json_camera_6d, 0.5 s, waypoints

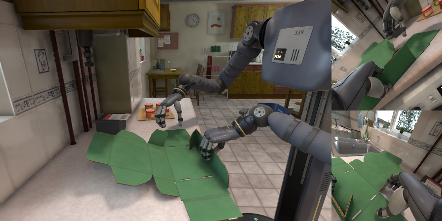R 23 56 785, 6 100 -7, -86 1 -51, 67, tips 15 2 125, 21 84 126, 4 83 125, -12 82 121, -27 79 110. L 150 159 671, -27 91 32, 96 29 -3, 0, tips 15 -41 123, 20 -55 124, 4 -50 125, -12 -47 120, -27 -51 109. Base. Camera 1305, -1 -95 -32
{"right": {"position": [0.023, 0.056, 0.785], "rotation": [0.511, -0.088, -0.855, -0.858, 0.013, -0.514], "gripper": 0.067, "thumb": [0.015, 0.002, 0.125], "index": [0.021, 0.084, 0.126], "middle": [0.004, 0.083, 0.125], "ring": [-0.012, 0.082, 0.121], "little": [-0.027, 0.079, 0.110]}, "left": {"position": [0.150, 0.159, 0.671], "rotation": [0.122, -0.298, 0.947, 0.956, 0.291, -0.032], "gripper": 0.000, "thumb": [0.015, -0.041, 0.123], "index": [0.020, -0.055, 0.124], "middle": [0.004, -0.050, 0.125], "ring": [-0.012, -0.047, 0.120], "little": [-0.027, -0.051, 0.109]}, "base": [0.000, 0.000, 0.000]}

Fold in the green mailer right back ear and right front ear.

{"right": {"position": [0.011, 0.044, 0.778], "rotation": [0.759, -0.048, -0.649, -0.643, 0.098, -0.760], "gripper": 0.034, "thumb": [0.015, 0.022, 0.125], "index": [0.021, 0.069, 0.126], "middle": [0.004, 0.070, 0.125], "ring": [-0.012, 0.070, 0.121], "little": [-0.028, 0.072, 0.109]}, "left": {"position": [0.147, 0.169, 0.676], "rotation": [0.123, -0.299, 0.946, 0.959, 0.282, -0.036], "gripper": 0.000, "thumb": [0.019, -0.069, 0.109], "index": [0.020, -0.040, 0.118], "middle": [0.005, -0.042, 0.121], "ring": [-0.012, -0.045, 0.119], "little": [-0.027, -0.051, 0.109]}, "base": [0.000, 0.000, 0.001]}
